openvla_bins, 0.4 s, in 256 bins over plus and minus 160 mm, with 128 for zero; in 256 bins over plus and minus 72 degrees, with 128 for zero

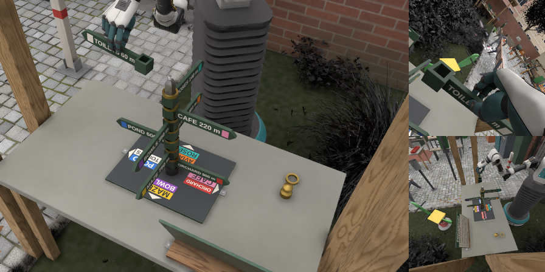R -248 -268 1167, -23 75 62, -35 53 -77, 5, tips 19 43 122, 22 65 124, 4 62 128, -10 40 66, -21 39 59. Base. Camera 1187, 4 -68 -73

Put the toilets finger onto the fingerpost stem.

177 132 108 129 122 122 0 128 128 128 128 128 128 128 128 128 128 128 128 128 128 128 128 128 128
